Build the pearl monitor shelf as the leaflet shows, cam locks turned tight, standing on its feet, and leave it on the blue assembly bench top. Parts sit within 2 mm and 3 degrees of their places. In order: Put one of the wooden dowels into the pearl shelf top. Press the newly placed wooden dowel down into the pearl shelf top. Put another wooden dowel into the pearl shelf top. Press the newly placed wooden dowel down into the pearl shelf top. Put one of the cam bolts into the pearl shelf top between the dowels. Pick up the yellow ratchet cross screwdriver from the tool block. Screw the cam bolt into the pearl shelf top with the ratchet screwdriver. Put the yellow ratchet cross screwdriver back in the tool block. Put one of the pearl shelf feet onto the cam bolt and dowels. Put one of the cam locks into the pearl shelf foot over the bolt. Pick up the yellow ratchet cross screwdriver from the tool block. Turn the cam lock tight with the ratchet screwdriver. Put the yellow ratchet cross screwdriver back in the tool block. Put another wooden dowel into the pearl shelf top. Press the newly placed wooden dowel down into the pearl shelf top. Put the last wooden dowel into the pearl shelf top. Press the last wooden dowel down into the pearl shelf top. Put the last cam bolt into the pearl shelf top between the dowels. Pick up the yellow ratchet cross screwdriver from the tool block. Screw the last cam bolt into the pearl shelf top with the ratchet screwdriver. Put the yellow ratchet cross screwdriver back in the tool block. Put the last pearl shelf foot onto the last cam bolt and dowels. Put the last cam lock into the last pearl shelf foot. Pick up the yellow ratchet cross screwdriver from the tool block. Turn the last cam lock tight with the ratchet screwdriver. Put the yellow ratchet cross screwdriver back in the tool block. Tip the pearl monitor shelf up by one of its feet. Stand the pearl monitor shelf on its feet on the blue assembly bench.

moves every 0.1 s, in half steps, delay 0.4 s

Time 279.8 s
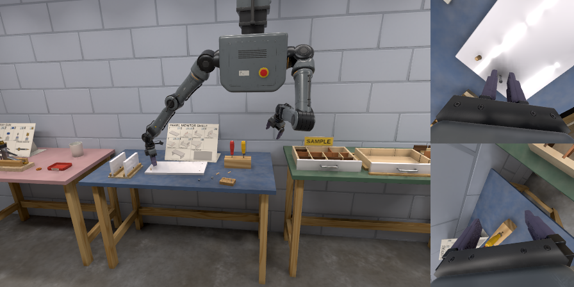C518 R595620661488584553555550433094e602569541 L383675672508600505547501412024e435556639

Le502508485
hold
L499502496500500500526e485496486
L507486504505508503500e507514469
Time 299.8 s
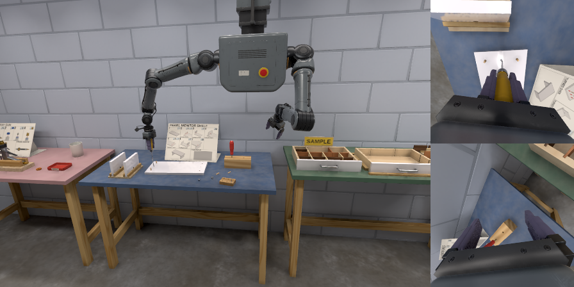C518 R595620661488584553555550433094e602569541 L380644673500600502525498597027e410520628

L506510492498410501500
L503510491499410498500
L504510493499408498500
L505510494498408499500
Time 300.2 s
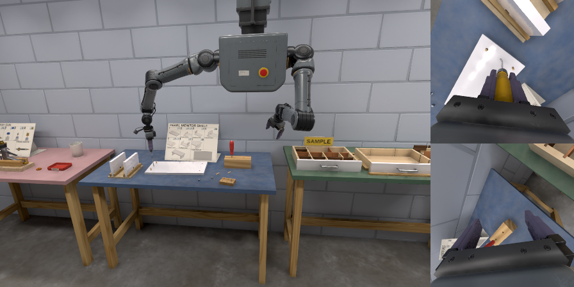C518 R595620661488584553555550433094e602569541 L380644672500600502458498591027e410522626

L507508494498408501500
L508508491500408500500
L506510492499410498500
L504512493499410496500
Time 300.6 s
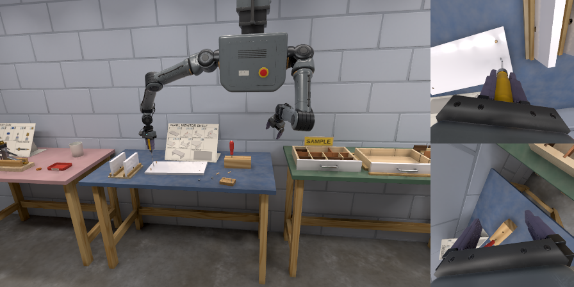C518 R595620661488584553555550433094e602569541 L380644672500600502410499543027e410524623

L507510494499408498500
L508510493499408498500
L508510493499408498500
L507510494499408496500
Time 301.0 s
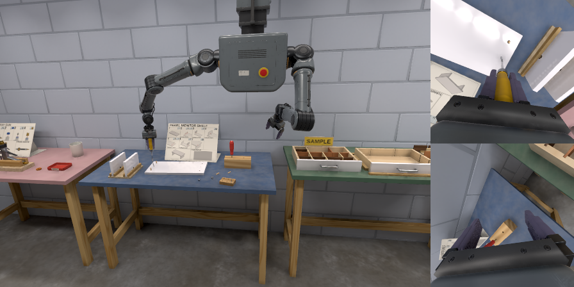C518 R595620661488584553555550433094e602569541 L381643672499600502403499476027e411528620

L505510496499410496500
L505510496499410496500
L505510496499408496500
L507510494501408498500
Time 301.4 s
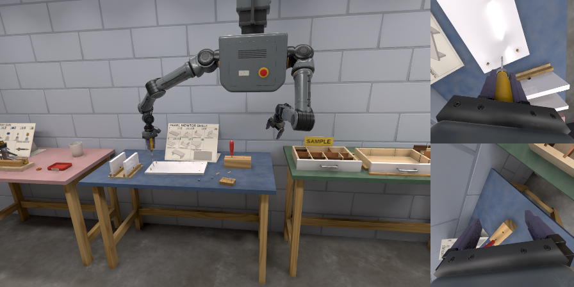C518 R595620661488584553555550433094e602569541 L381643672498600501441500419027e413534617

L507510496499416498500
L505510496499448496500
L505510496499480496500
hold
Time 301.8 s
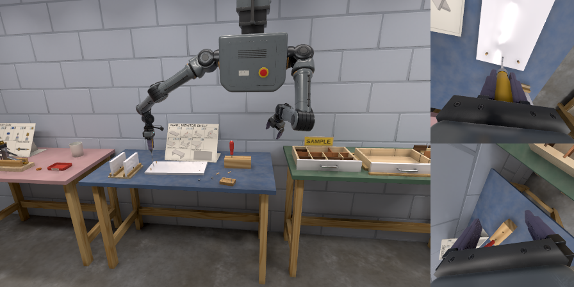C518 R595620661488584553555550433094e602569541 L381643672499600500506500400027e417540617

hold
L508510493
L511512495
L513512494
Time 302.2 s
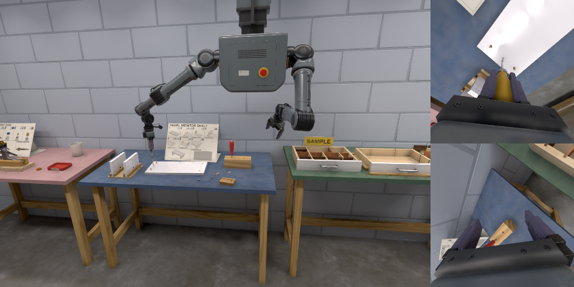C518 R595620661488584553555550433094e602569541 L381643672499600500545500411027e418543617

L513512494
L512512492
hold
hold
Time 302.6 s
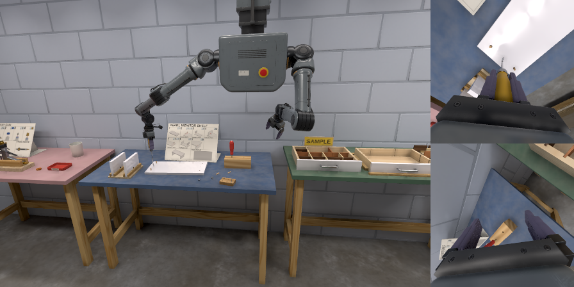C518 R595620661488584553555550433094e602569541 L381643672499600501545501411027e418544616

L510510493
hold
L508508493
L508506493
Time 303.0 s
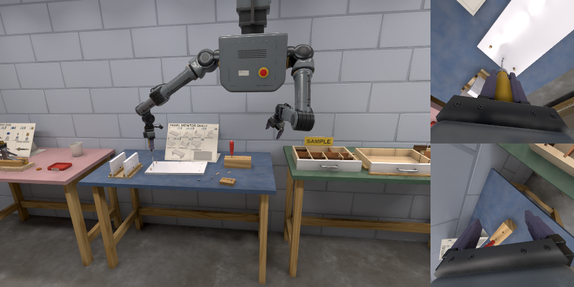C518 R595620661488584553555550433094e602569541 L382643672498600501545501411027e419544615

hold
L507504496
L505502496
L503500497
